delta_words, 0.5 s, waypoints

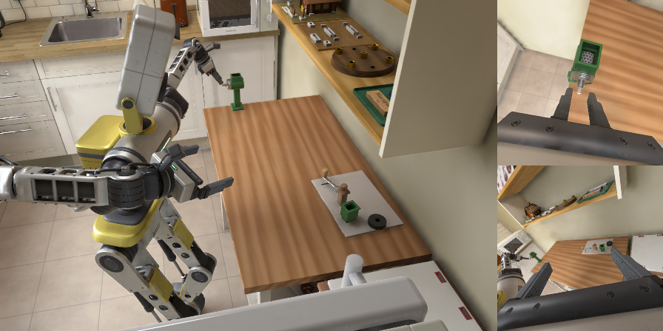R -97 562 719, 66 30 69, 67 20 -72, 110. L -152 875 1760, 51 85 12, 22 1 -98, 29. Base. Camera 1854, -1 62 79, 100 2 0

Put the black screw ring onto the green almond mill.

R right 0 L left 6 near 38 tipnear 7 ccw 17 tipleft 1
